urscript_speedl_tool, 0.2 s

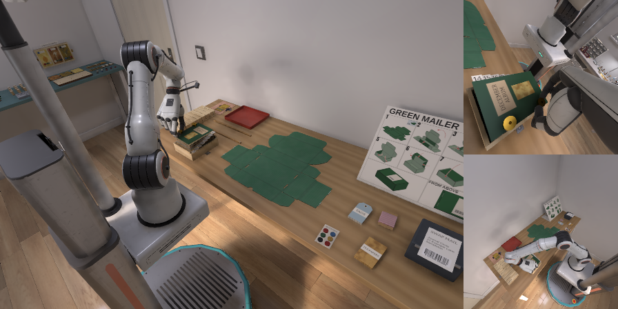R -325 659 1071, -1 100 0, -19 0 -98, 12, tips 25 43 155, 25 88 156, 9 64 89, -14 60 80, -31 60 72. Base. Camera 749, -6 60 80, 99 10 0

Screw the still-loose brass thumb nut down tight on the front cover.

speedl(in_tool([0.006, 0.006, 0.001, 0.01, 0.02, -1.53]), a=5)
rq_move(229)
set_thumb([0.000, 0.000, 0.000])
set_index([0.000, 0.000, 0.000])
set_middle([0.000, -0.003, 0.008])
set_ring([0.000, 0.000, 0.000])
set_little([-0.001, -0.002, 0.005])
set_base([0.000, 0.000, 0.00])
